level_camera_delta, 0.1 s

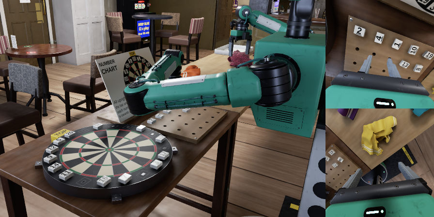R 415 292 1576, 0 100 0, 86 0 50, 110. L 51 469 1265, 0 100 0, 38 1 92, 46. Base. Camera 545, 1 37 93, 100 -2 0

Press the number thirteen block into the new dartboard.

R500500500 L536501545500516500500 B500500500
